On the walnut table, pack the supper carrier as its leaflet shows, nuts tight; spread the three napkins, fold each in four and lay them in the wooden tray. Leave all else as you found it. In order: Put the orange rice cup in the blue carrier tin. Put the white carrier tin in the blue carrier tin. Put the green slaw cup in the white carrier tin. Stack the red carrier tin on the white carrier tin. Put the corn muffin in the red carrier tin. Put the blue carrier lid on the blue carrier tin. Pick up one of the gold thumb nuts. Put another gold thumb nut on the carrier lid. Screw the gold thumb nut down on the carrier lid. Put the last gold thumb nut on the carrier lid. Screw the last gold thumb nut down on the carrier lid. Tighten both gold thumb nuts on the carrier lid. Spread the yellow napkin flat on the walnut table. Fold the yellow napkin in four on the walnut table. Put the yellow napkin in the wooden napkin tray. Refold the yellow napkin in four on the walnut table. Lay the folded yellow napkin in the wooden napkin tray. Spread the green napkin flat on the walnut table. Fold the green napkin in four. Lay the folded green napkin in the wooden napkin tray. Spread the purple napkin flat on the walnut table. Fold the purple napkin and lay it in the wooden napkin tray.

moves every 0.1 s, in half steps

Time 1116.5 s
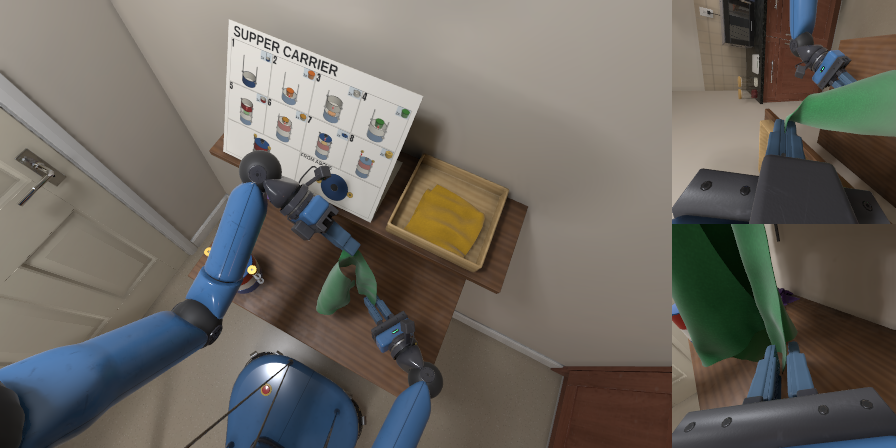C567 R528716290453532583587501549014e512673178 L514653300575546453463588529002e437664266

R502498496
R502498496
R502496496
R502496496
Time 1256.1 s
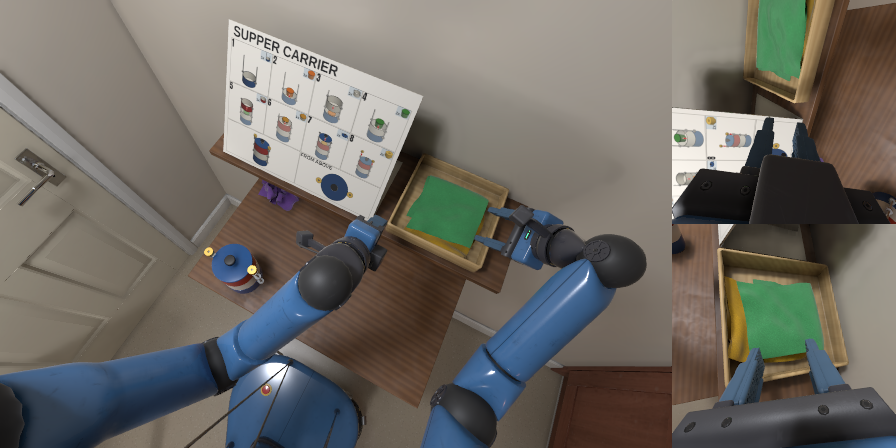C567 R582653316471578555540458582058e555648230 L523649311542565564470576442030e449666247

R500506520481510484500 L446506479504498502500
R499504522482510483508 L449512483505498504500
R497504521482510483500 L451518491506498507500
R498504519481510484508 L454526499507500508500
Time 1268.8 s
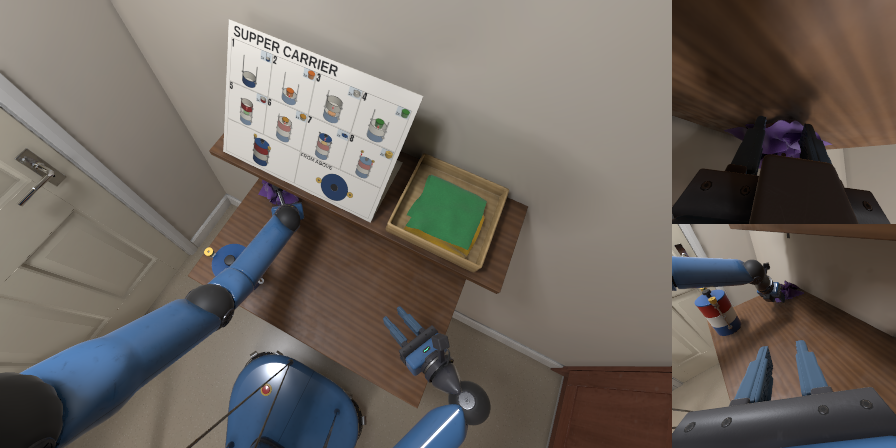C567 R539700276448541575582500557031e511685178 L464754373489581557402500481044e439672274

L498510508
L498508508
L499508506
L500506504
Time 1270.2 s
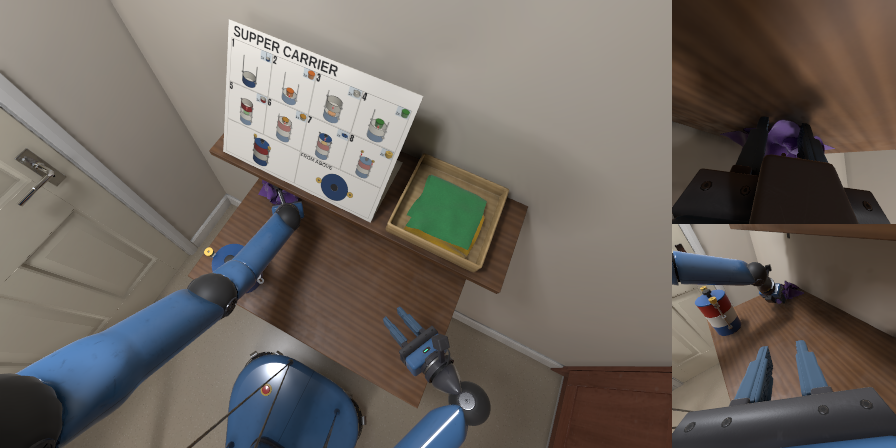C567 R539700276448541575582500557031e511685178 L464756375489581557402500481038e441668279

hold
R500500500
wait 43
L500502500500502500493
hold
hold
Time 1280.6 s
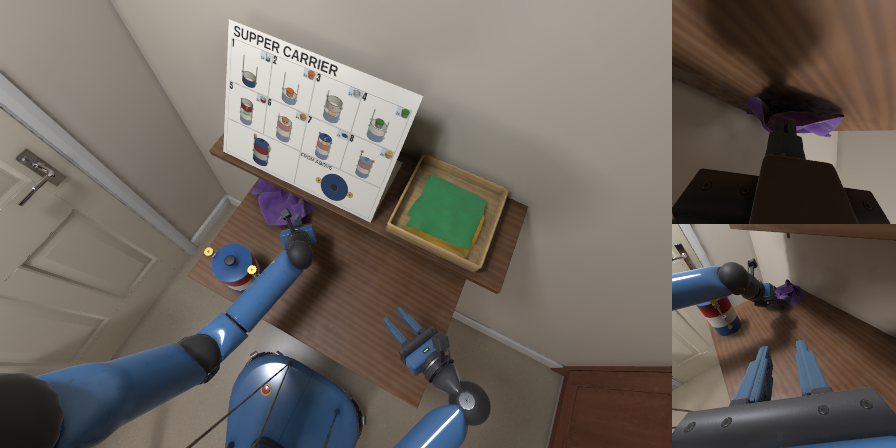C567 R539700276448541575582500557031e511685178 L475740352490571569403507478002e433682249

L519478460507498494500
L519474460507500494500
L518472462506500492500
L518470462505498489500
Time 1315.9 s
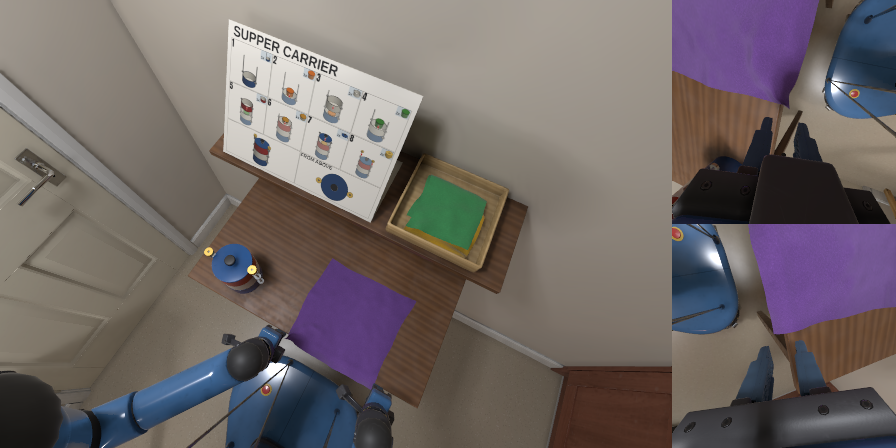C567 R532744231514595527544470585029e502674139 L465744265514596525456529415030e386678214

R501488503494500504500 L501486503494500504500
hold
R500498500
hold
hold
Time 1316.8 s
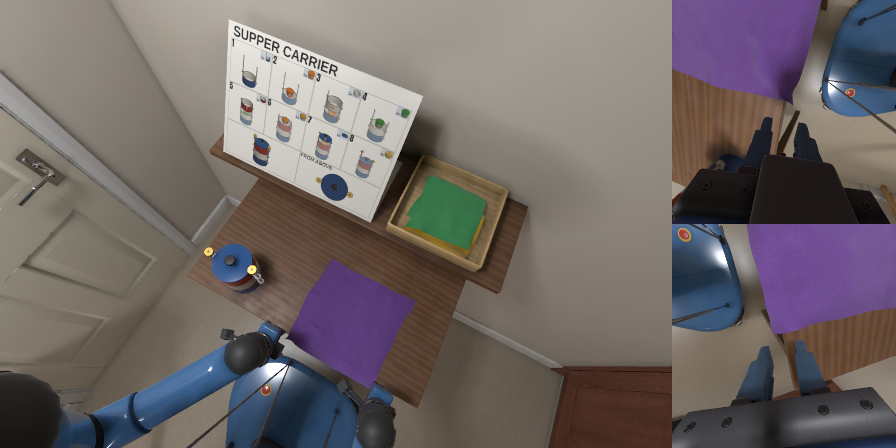C567 R532742232512596523544474586029e503676142 L466740266515596523456527415030e388678213

R492494518496500503500 L502460519501504487500
R489492524496500503504 L503454521502504486500
R487490527496500503500 L506450525503504484500
R488490530496500503500 L505448527502506481500
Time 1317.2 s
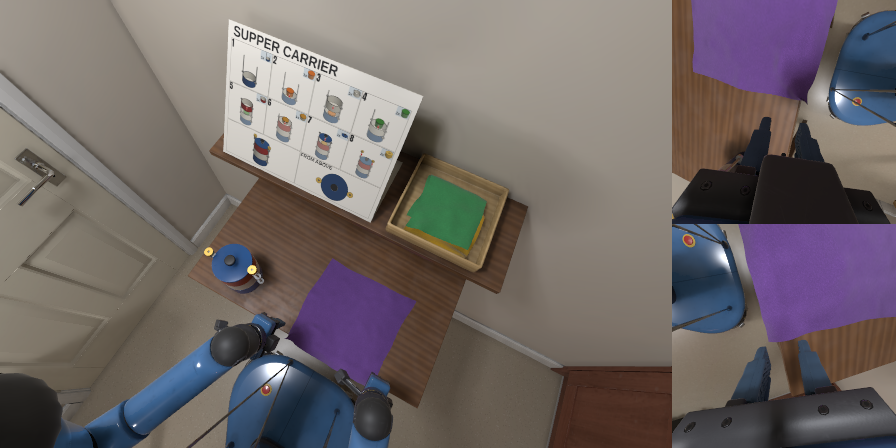C567 R530741237511597521544477586036e507678147 L466730271526594524456533416033e389677207

R487490532495500502500 L503448526502506481500
R487490533495500502504 L503448526503506484500
R484492534496500503500 L503448528501506483500
R481494535496500503500 L500450533502506481503
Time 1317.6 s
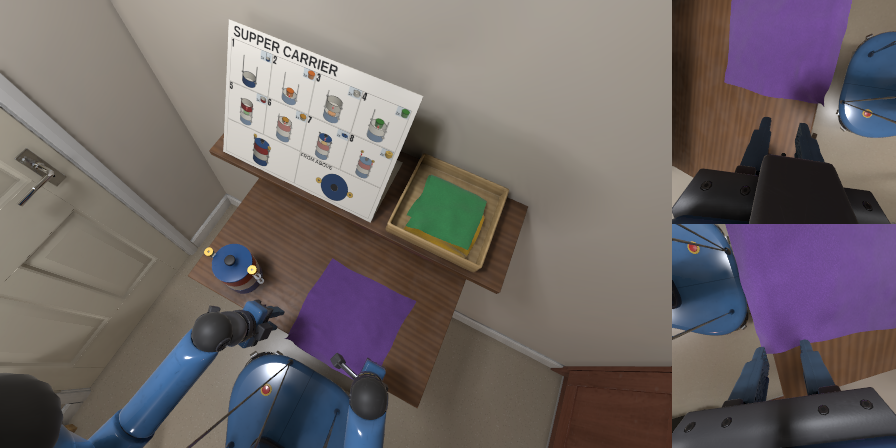C567 R527739244509598517545480587040e511681155 L467718277540589523458540419033e395677201

R479496536495500502500 L496452536502508481500
R477498540496500503503 L494454537500508480500
R473502543496500503500 L492454540500508480500
R471504544496500503500 L491456542500510480500
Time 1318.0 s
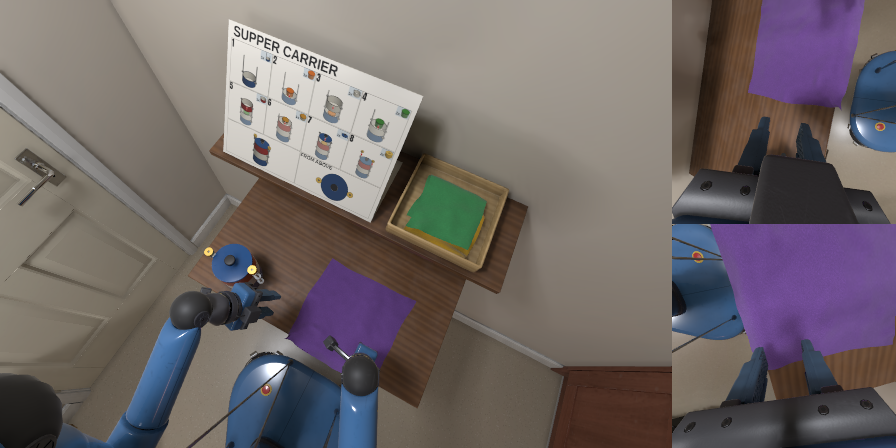C567 R521739253508599514545484588043e514684165 L466708285554581521459547422036e407679200

R470504546496500503500 L491456542500510480500
R470504546496500503503 L491456542500510480500
R470502546496500503500 L491458542502510481500
R468502545495500502500 L491464542502510481503
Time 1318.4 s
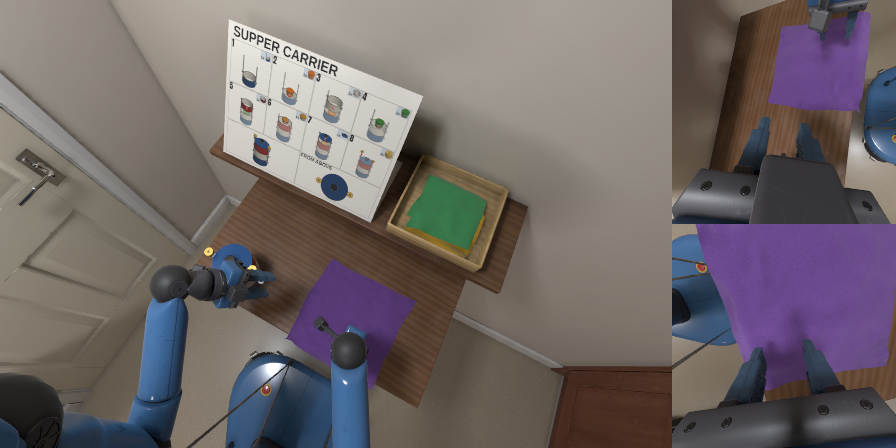C567 R515739263506599511546487588046e515685177 L464698294567572517461554426036e416683209

R468504545496500503500 L492470540500508482500
R470504546496500503503 L495476540500508485500
R470504546496500503500 L496482538502508486500
R468504545496500503500 L496488536501508487504
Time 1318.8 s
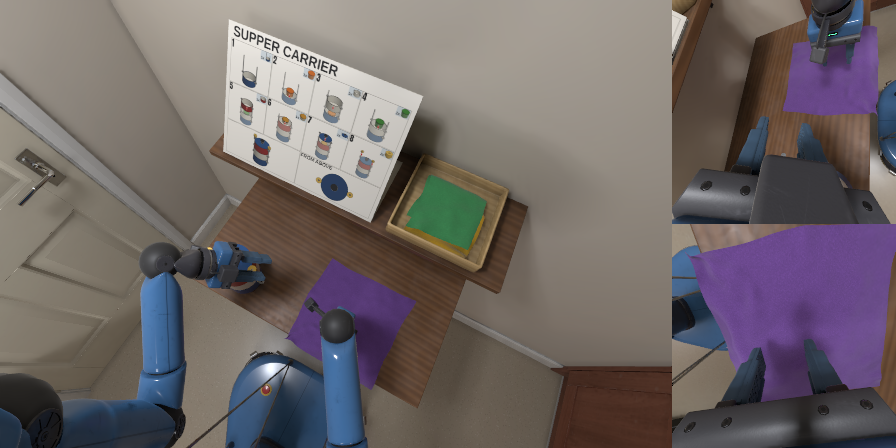C567 R509740272505600508546491588049e514685189 L462693302576564513463559428038e419685221

R470506541496500503500 L496492536501508489500
R471508537496500503500 L499494535501508489500
R472510536496500503500 L499496530501506489500
R474512532 L498496523500504491500
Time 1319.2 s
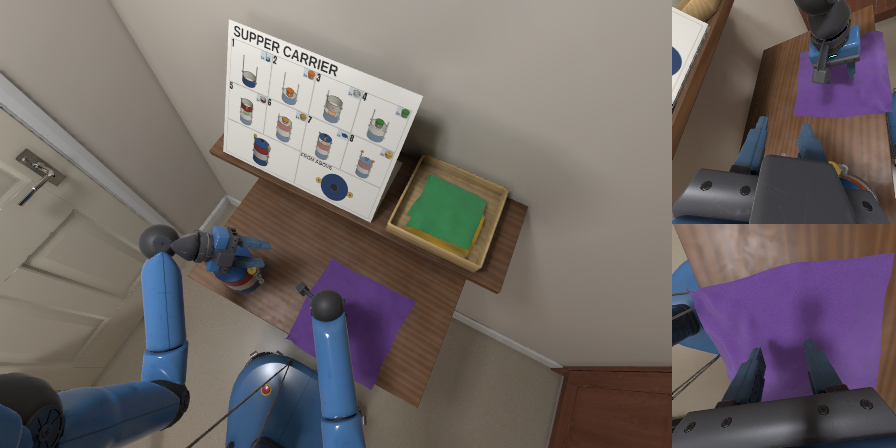C567 R501743282503600505546495589049e512683200 L462692311582556509464563431040e419685231

R473512529499500502500 L500496515
R473514525499500502500 L498498508501502498500
R473516525497500501500
R473516525 L500498500
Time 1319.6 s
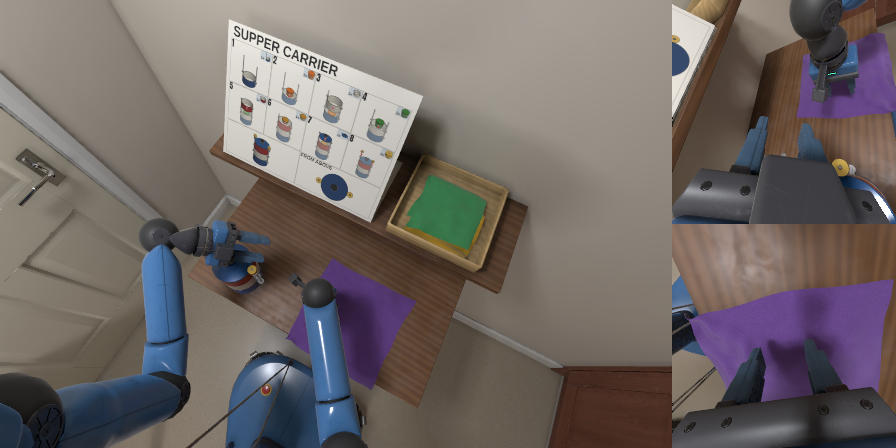C567 R495746288502600503546496589049e509681208 L462691313584554507465564432040e418685233

R475514526499500502500
R475516526498500504500
R476514524 L500500500
R479512521
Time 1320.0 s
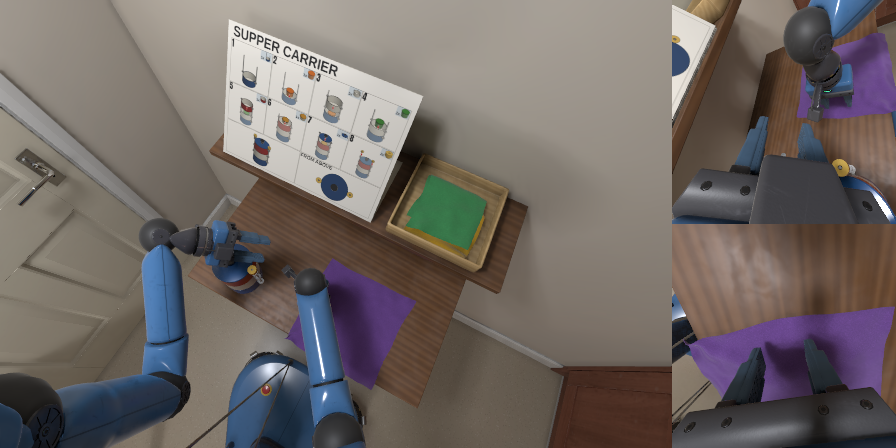C567 R490750294501600501546498589049e507678216 L462691313584554507465564432040e418685233

R483510517500500500500
R487508514497500501500
R491506509
R493504506
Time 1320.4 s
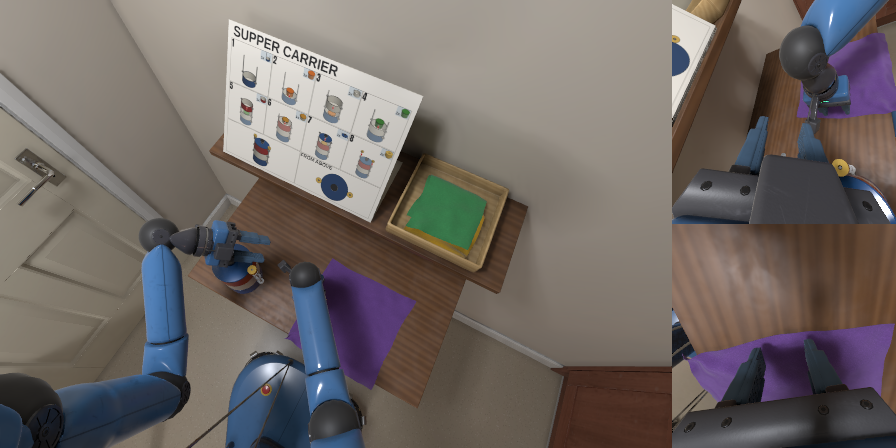C567 R487752297501600500546500589049e505676221 L462691313584554507465564432040e418685233

hold
hold
hold
R501502498
R500506500
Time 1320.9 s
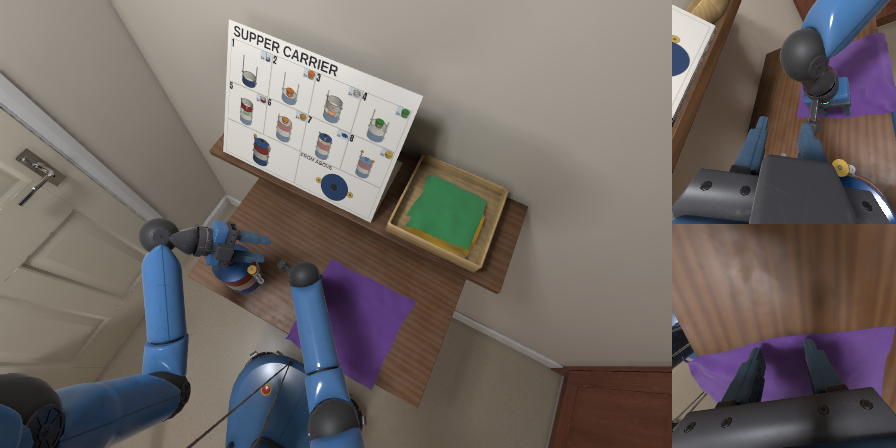C567 R486752297500600500546500589049e505676221 L462691313584554507465564432040e418685233

R500510500
R500512500
R499514497
R499514497
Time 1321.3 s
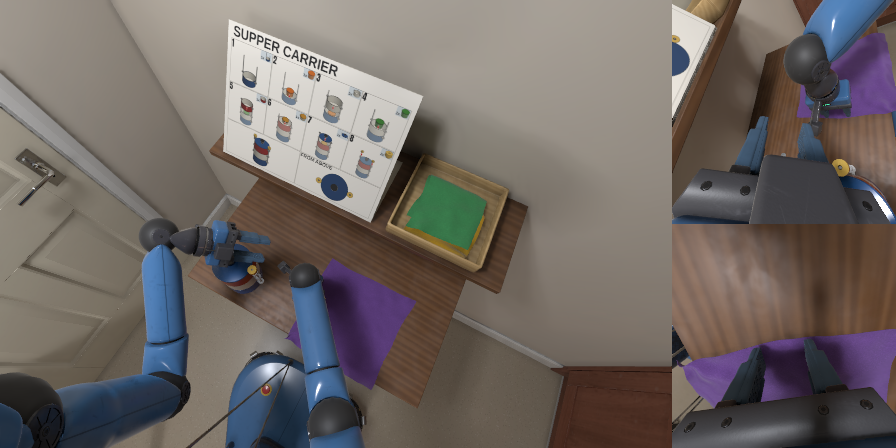C567 R486755297500600500546500589049e505676221 L462691313584554507465564432040e418685233

R499514497
R501512498
R501508498
R500506500
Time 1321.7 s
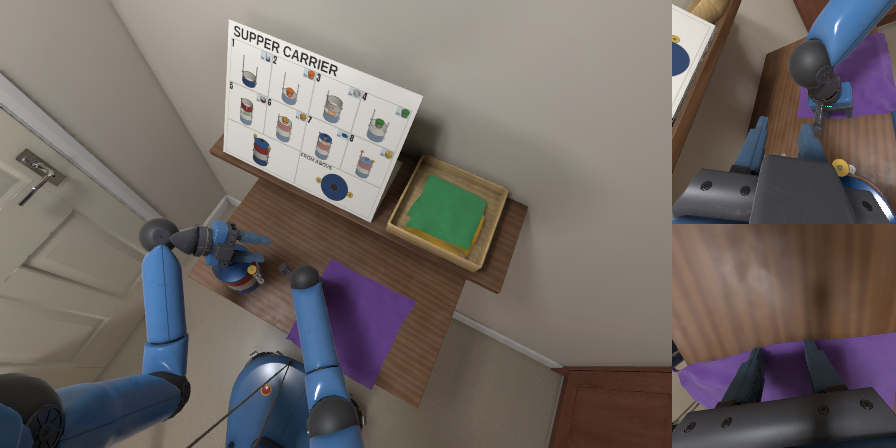C567 R486758296500600500546500589049e504675222 L462691313584554507465564432040e418685233

R500504500
hold
hold
R500504500
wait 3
R500502500
hold
R501502498500500500496
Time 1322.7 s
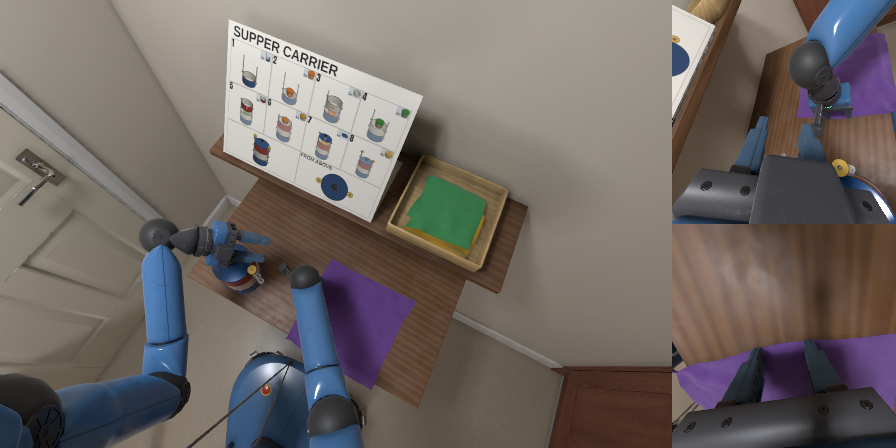C567 R486758296500600500546500589049e504675222 L462691313584554507465564432040e418685233

R501504498
hold
hold
hold
hold
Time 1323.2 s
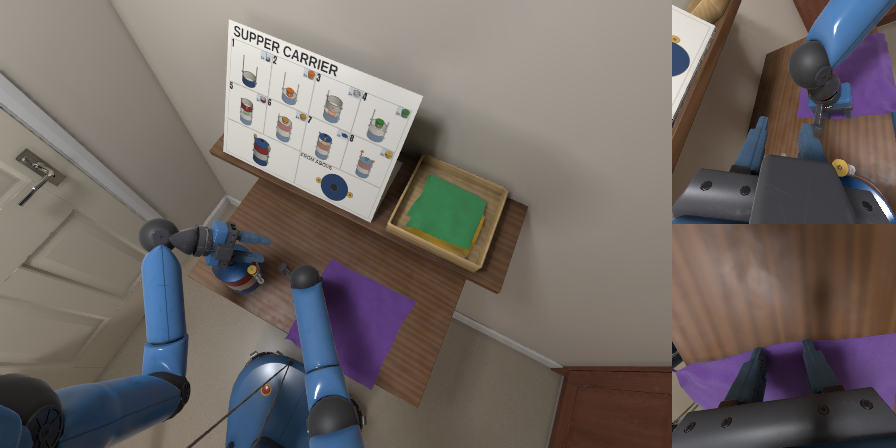C567 R486758296500600500546500589045e504675222 L462691313584554507465564432040e418685233

R501502498500500500496
hold
R500504500
hold
R501504498501500498495
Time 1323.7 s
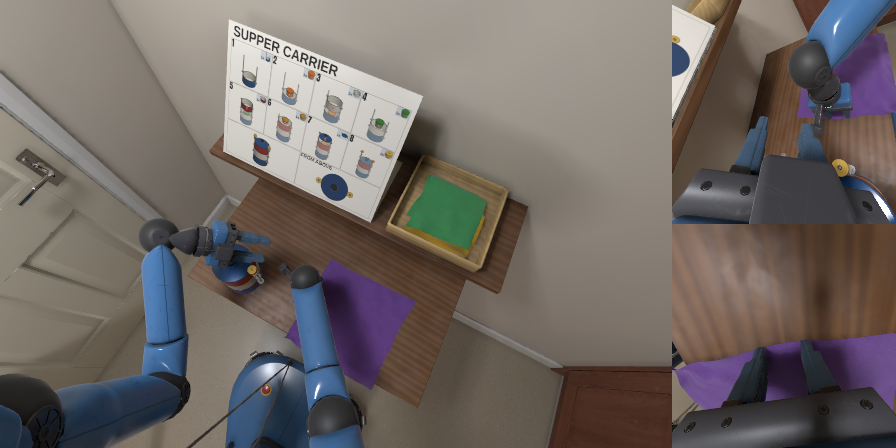C567 R486758296500600500546500589041e504675222 L462691313584554507465564432040e418685234

hold
R501504498500500500500
hold
R501504498500500500497
hold
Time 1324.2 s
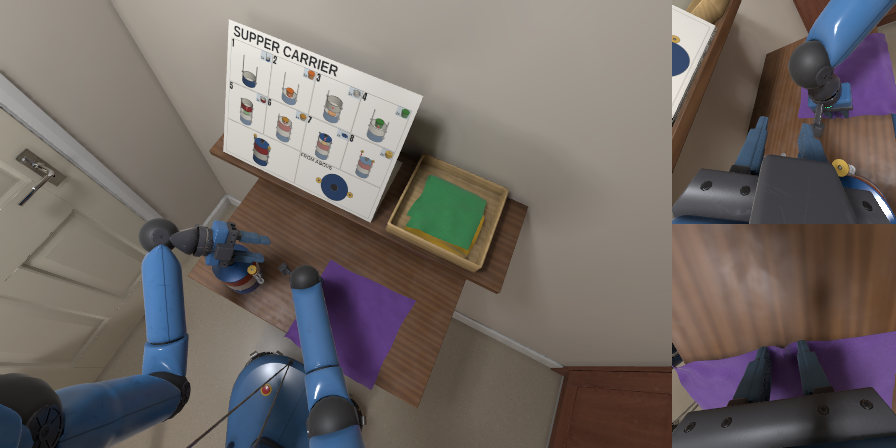C567 R486758296500600500546500589033e504675222 L462691313584554507465564432040e418685233

hold
hold
R501504498500500500495
hold
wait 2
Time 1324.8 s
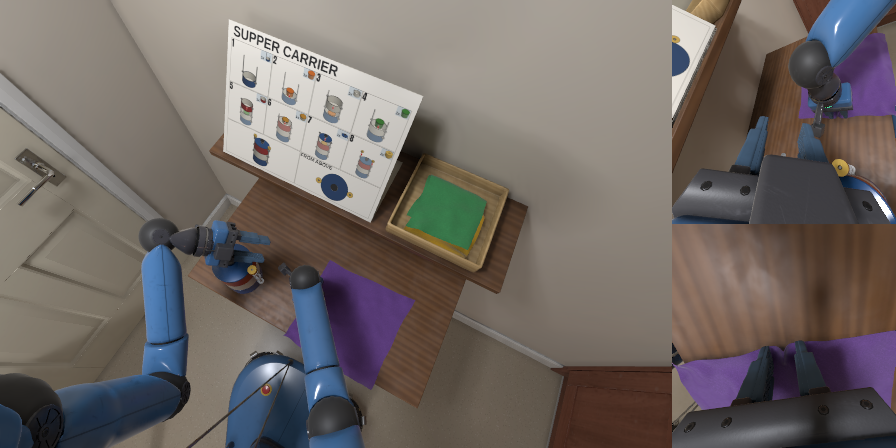C567 R486758296500600501546499589029e504675222 L462691313584554507465564432040e418685233

R501504498500500500497
hold
hold
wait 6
R500502496500500500494
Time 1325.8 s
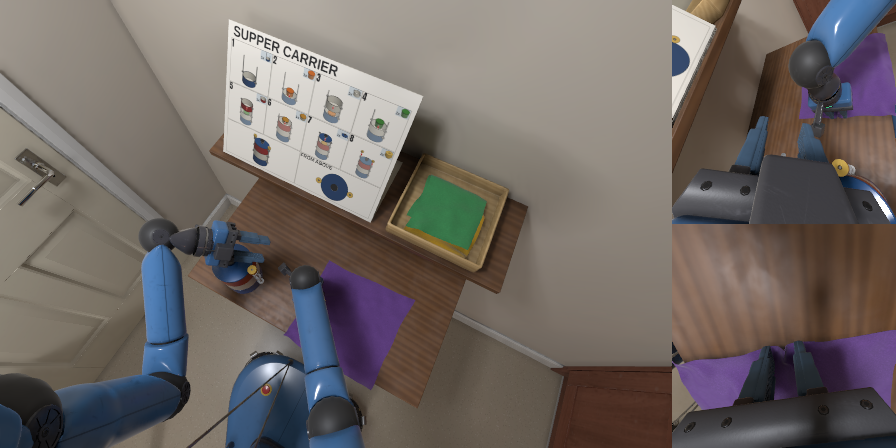C567 R486758296500600501546499589026e504675222 L462691313584554507465564432040e418685233

hold
hold
hold
R501502498500500500497
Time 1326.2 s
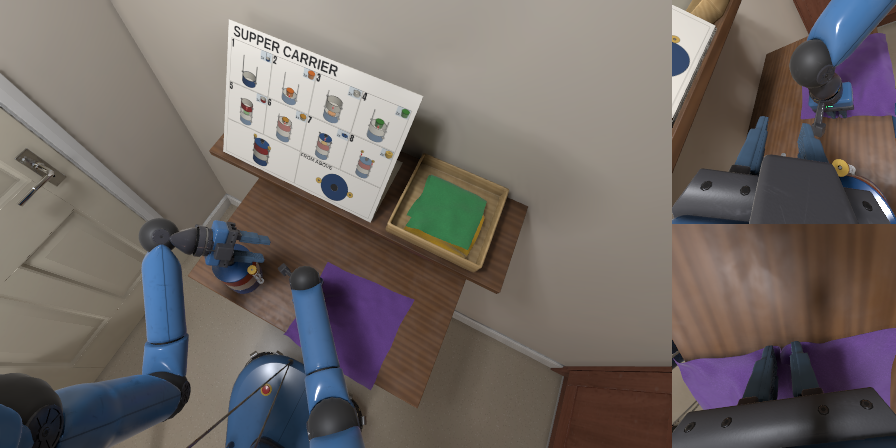C567 R486758296500600501546499589020e504676222 L462691313584554507465564432040e418685234

hold
hold
R500502500498500499495
hold
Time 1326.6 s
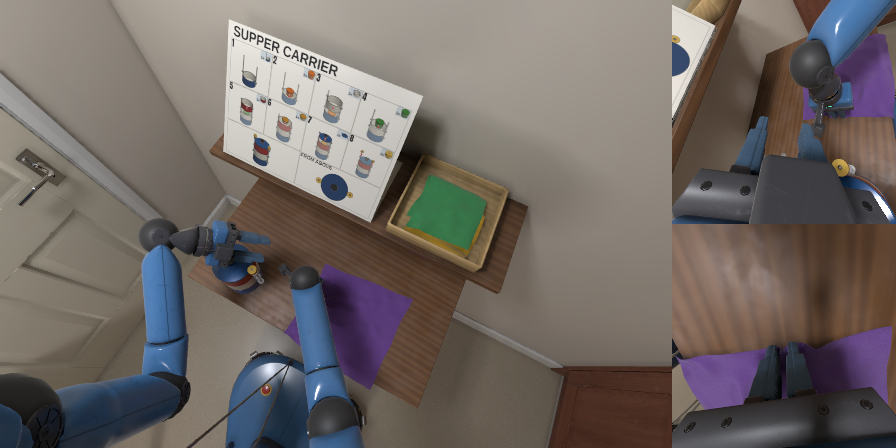C567 R486758296500600500546500589012e504675222 L462691313584554507465564432040e418685234

R500502500500500500500
hold
R501502498500500500497
hold
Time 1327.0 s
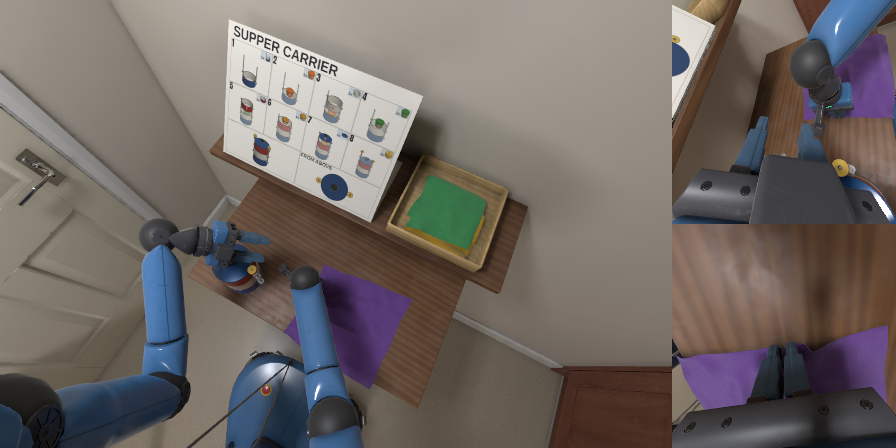C567 R486758296500600500546500589009e504675222 L462691313584554507465564432040e418685234

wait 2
R501502498500500500497
hold
R500502500500500500505
hold
R500502500500500500497
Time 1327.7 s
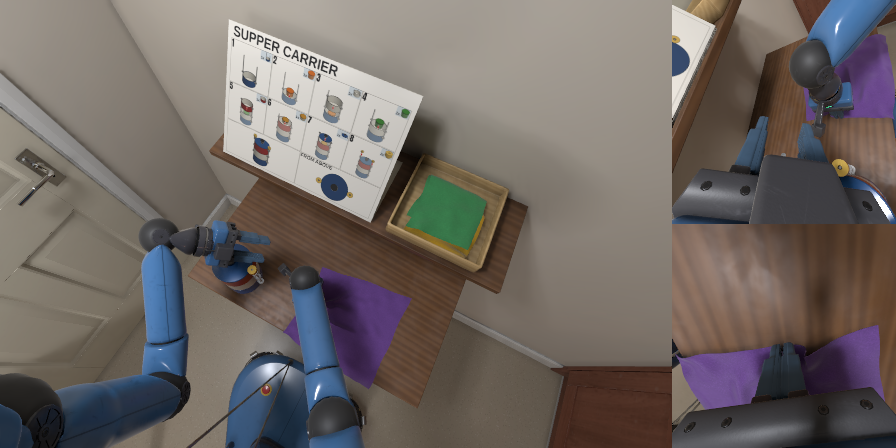C567 R486758296500600500546500589003e504675222 L462691313584554507465564432040e418685233

hold
R501502498500500500497
R501502498500500500497
hold
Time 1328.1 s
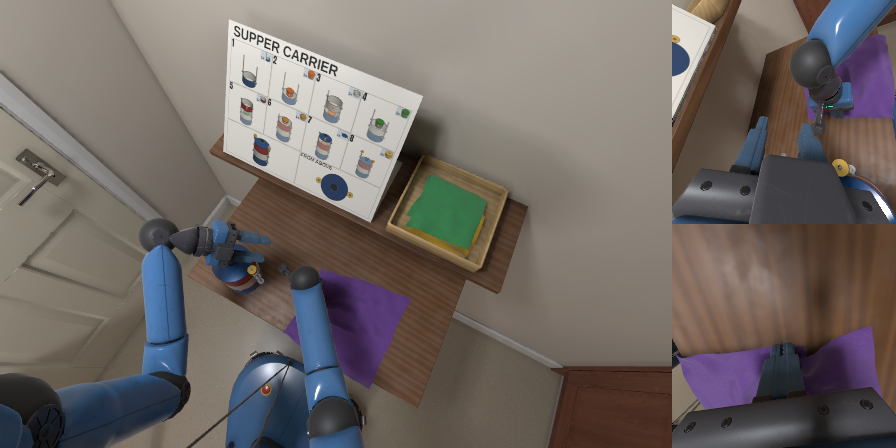C567 R486758296500600500546500589002e504675222 L462691313584554507465564432040e418685233

hold
R500502500500500500497
hold
hold
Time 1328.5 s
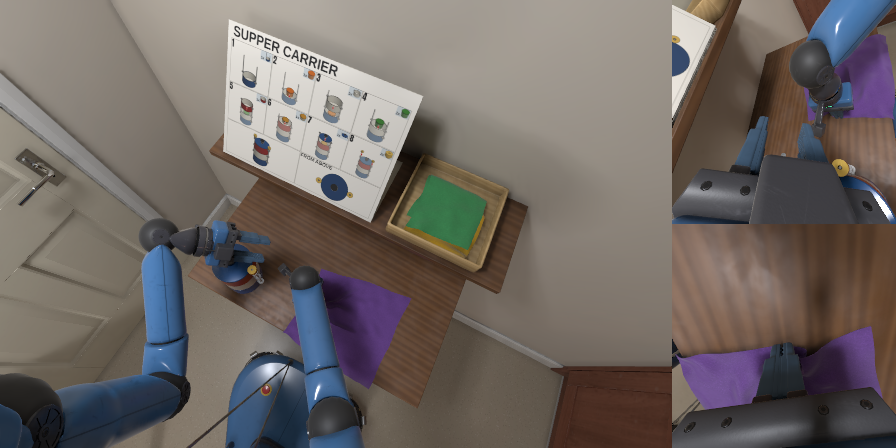C567 R486758296500600500546500589002e504675222 L462691313584554507465564432040e418685234

R501502498500500500504
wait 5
R500500500
R501496498
R501490498
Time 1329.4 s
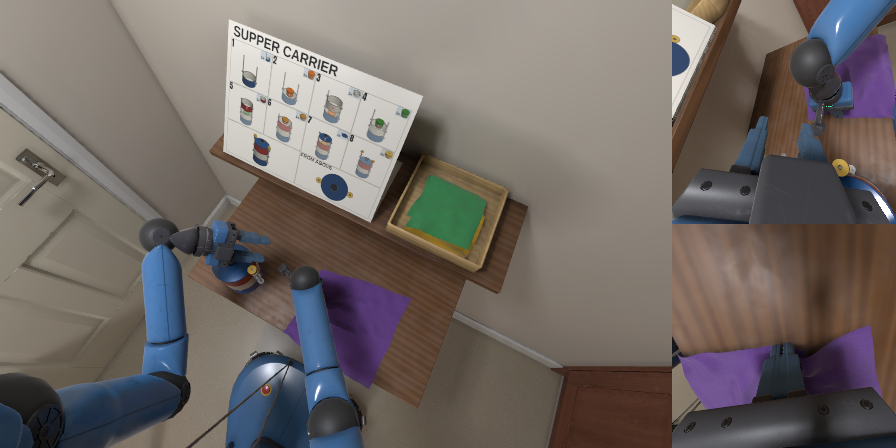C567 R486757296500600500546500589002e504676221 L462691313584554507465564432040e418685234

R503486499
R502482501
R500482500
R500482500
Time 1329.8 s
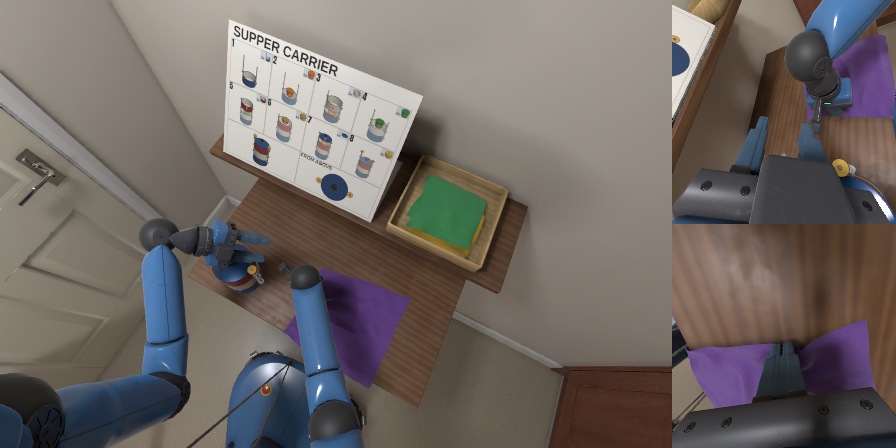C567 R486754296500600500546500589002e505676220 L462691313584554507465564432040e418685234

R503482499
R505480498501500503500
R505478498503500504500
R505478498505500504500
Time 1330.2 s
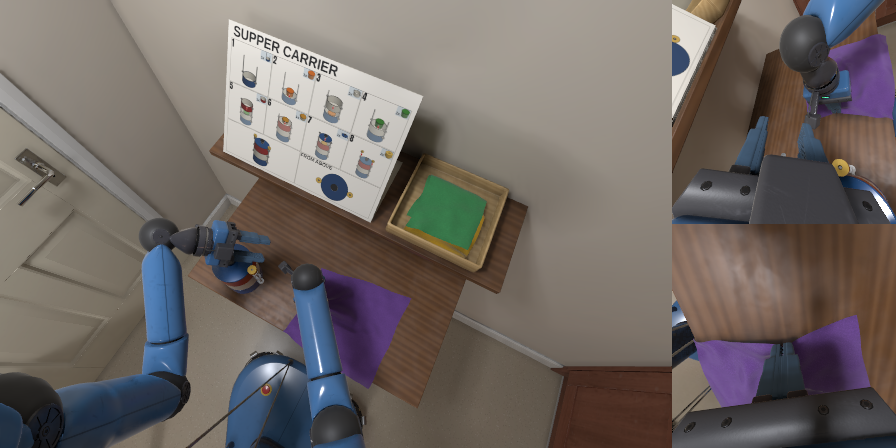C567 R487749296498600502546499589002e506677218 L462691313584554507465564432040e418685234

R505478498505500504500
R506476496505500504500
R506476496505500504500
R506478496505500504500
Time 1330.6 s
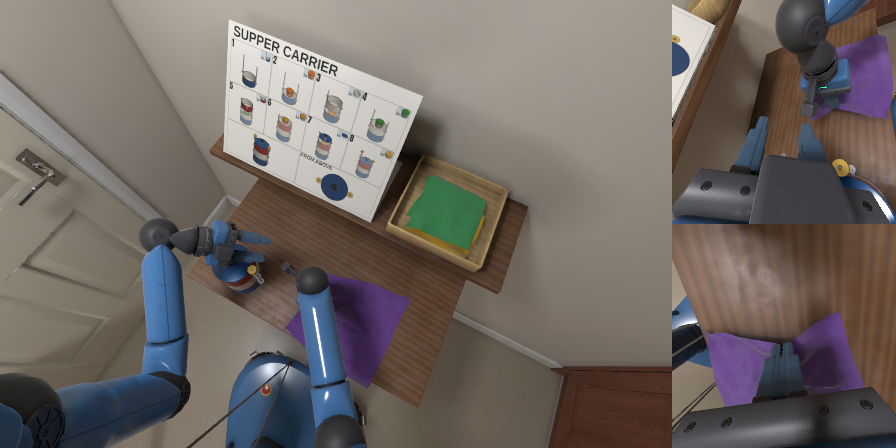C567 R489744295495600506546497589002e508679214 L462691313584554507465564432040e418685234

R505478498505500504500
R504484500503500504500
R503492499501500503500
R503496499
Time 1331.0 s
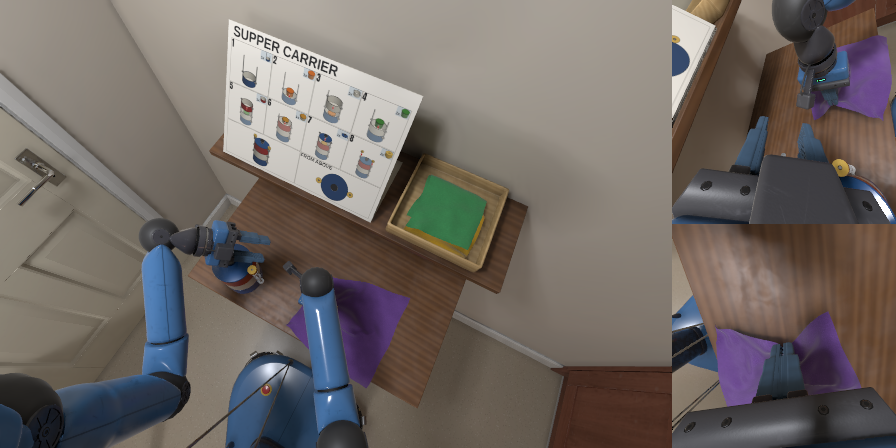C567 R489741295492599507546497589002e509680212 L462691313584554507465564432040e418685234

hold
hold
hold
R497494501 L500494500
R498482499e501482498 L500482500e500482500
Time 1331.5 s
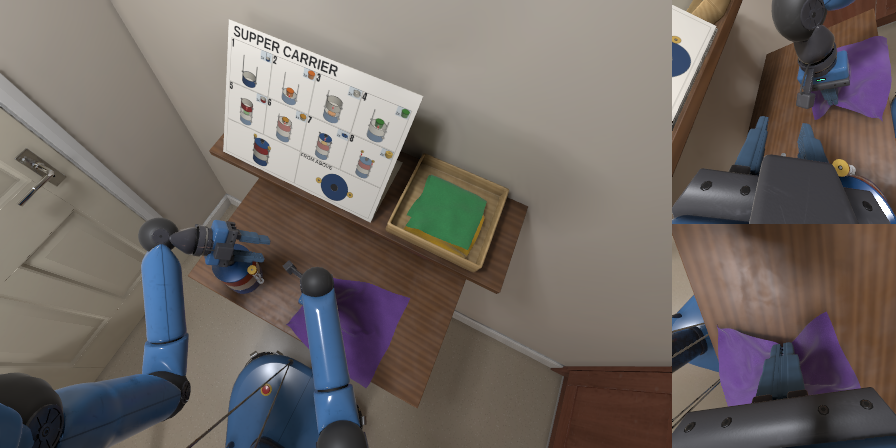C567 R489740295492599507546497589002e509680212 L462690313584554507465564432040e418685234

R500466500e501464498 L500466500e501464498
R500454500e501456498 L500456500e501456498
R500454500e501458498 L499454497e500458500
R500460500e501460498 L501460498e501460498
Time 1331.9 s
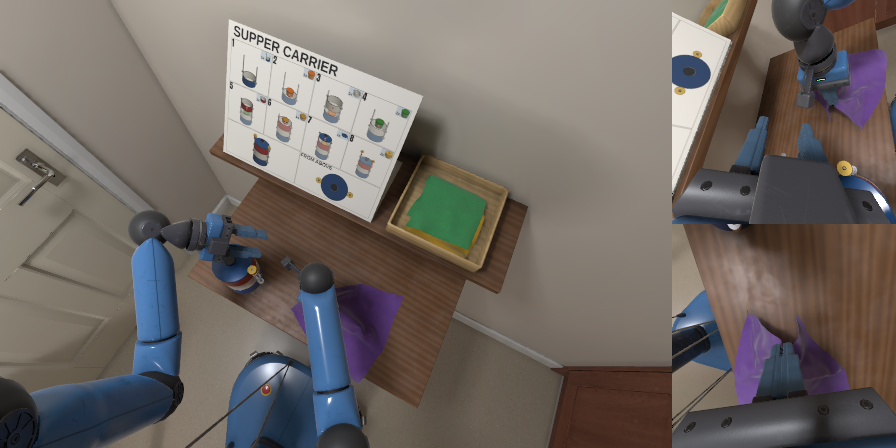C567 R489731295492599508546497589002e509672212 L462682313584554507465564432040e418677234

R500474500e501470498 L500474500e500468496
hold
R500500500
hold
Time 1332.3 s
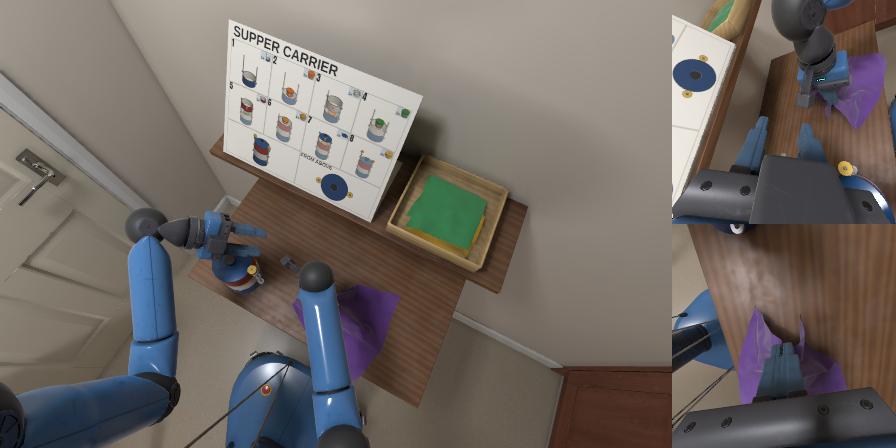C567 R489728295492599507546497589002e509668212 L462679313584554507465564432040e418673233

hold
hold
hold
hold
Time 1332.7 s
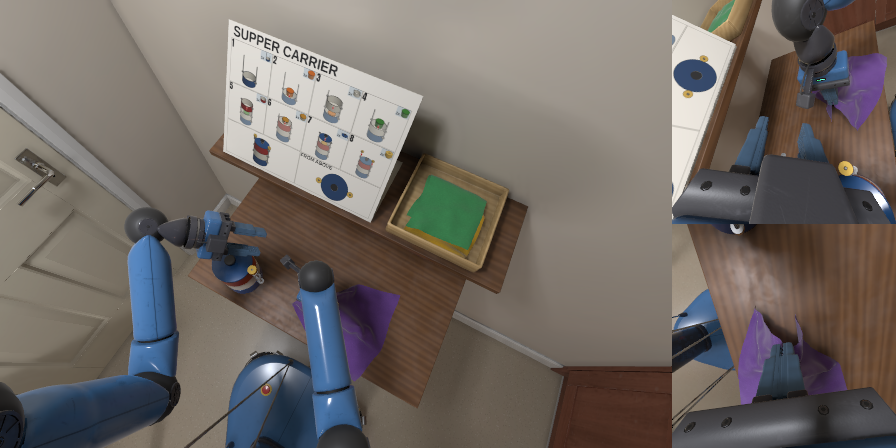C567 R489728295492599507546497589002e509668212 L462678313584554507465564432040e418673234

hold
hold
hold
R503498499502500501500
R504496497
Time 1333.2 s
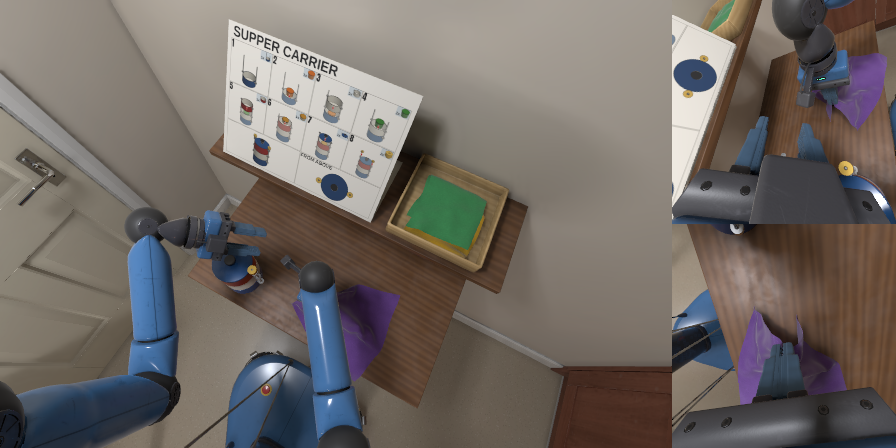C567 R490728295492599508546496589002e509668211 L462678313584554507465564432040e418673234

R506494496504500502500 L501500498
R510490498505498503500
R513488495507498503500 L501498498501500498500
R516486494507500503500 L501498498
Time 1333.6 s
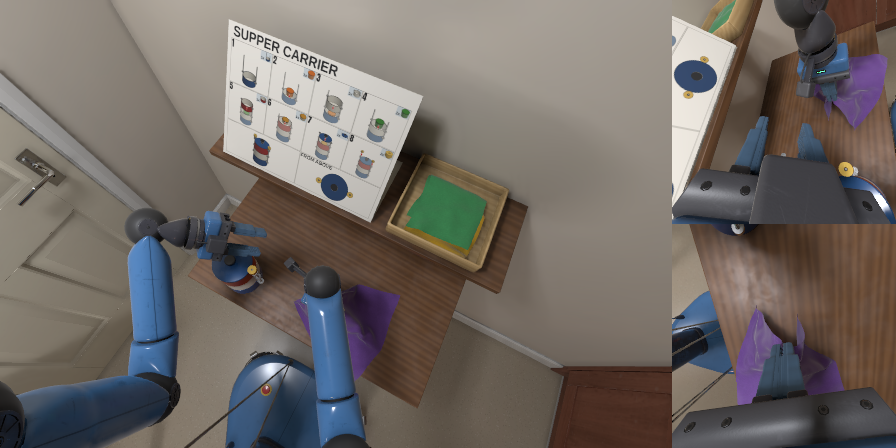C567 R492726294490599512545494589002e510669208 L462678313584553507465564432040e418673233

R520482494508498506500 L501498498
R524478491512498508500 L501498498
R526476492512498508500 L502498496
R527476490513498506500 L504498497502500501500
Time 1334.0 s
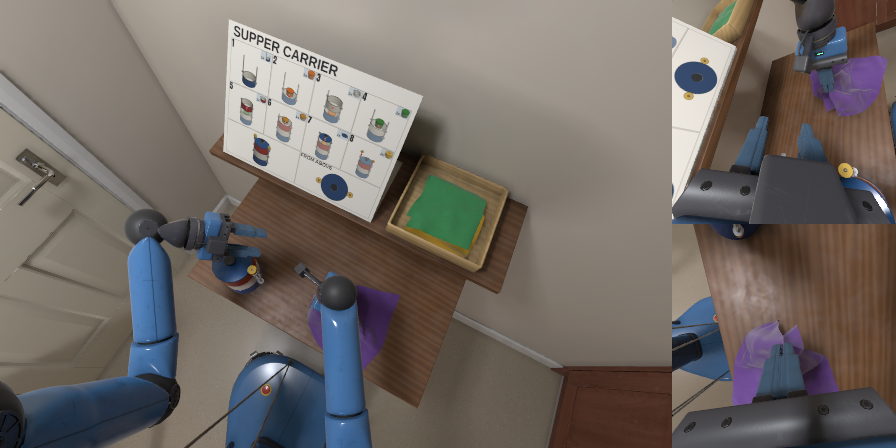C567 R497721292484597520544489589002e513671202 L462678312584553508465565432040e418673233

R527476490514498507500 L504498497
R528474491514498509500 L502498496501500498500
R528474491514498509500 L501498498501500498500
R527474490514498509500 L501498498
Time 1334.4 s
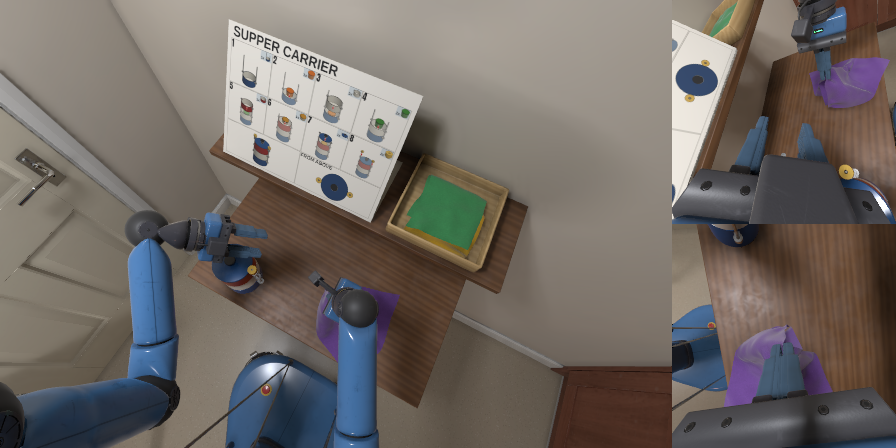C567 R504715290478593530544482588002e515672194 L462678312584553508466565433040e418673232

R526474492514498509500 L502498496
R528474491514496509500 L502498496
R528474491514498507500 L502498496503500499500
R527474490513498506500
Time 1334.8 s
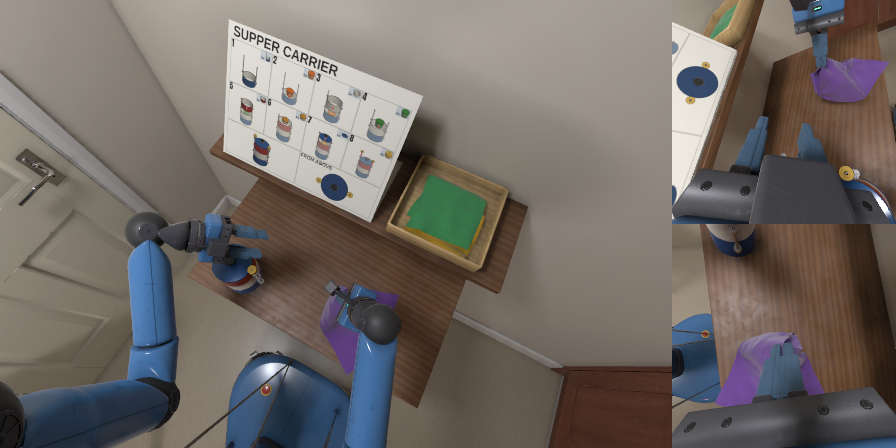C567 R510710288472587540544475586002e515673188 L463678311585552509466566433040e418673231

R526474492513498506500 L502498496498498499500
R526474492512498508500 L504498495496496498500
R526472492512500508500 L505500494492494498500
R526472492513500506500 L506500492490494498500
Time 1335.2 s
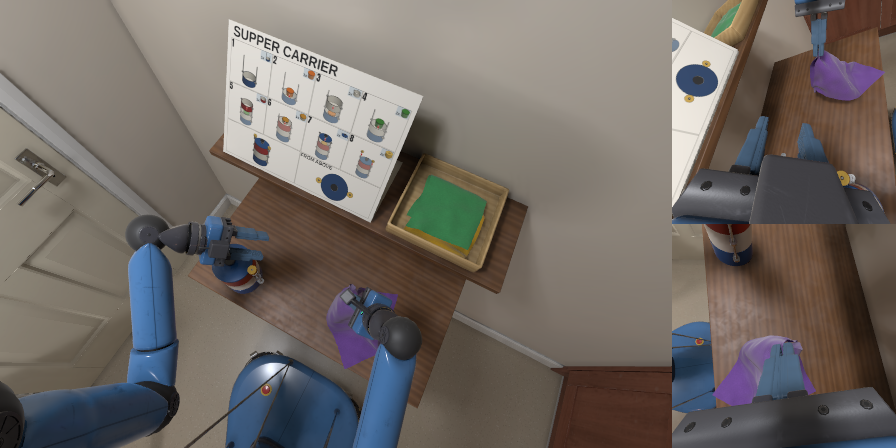C567 R515704287466582547544470584002e515673184 L464677310585552509469563429040e419673230

R525474494512500503500 L509498491486492496500
R522472495512500503500 L510498487484490497500
R520472494509502504500 L511500485479486497500
R522470495509502504500 L513500486478484496500
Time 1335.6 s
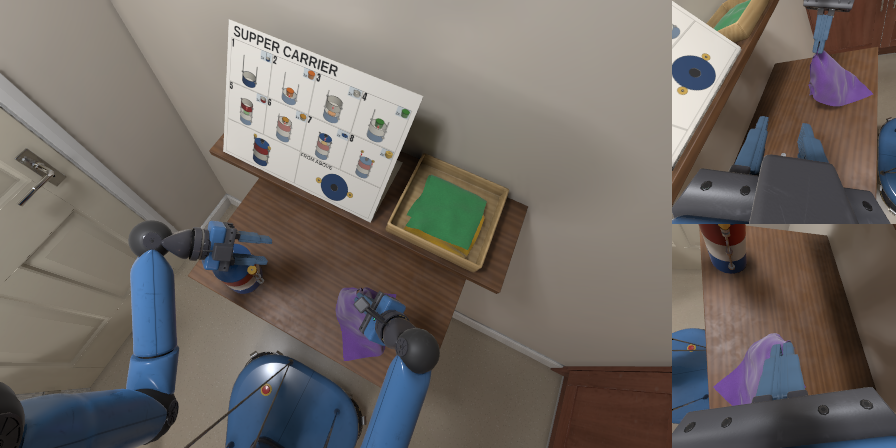C567 R521697285464576554546464581002e514673182 L466677307585551510477554419040e419673227

R522470495510502502500 L513500486477484493500
R521470497510504502500 L513500486477484493500
R520470496510504502500 L514500484476484495500
R520470496510502502500 L512500484474484494500
